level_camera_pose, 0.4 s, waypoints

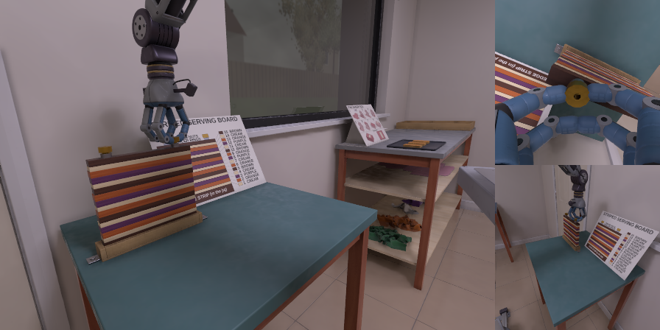R -196 76 590, 0 100 -1, -35 -1 -94, 16, tips 17 -16 130, 18 16 130, -18 6 126, -18 -6 126. Base. Camera 1132, -1 23 97, 100 4 0
R451519398500600499465499406016t500500500i500500500m500500500r500500500 B500500500

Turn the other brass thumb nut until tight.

R454519401500600500405500470002t501506496i500488494m500499500r500501499
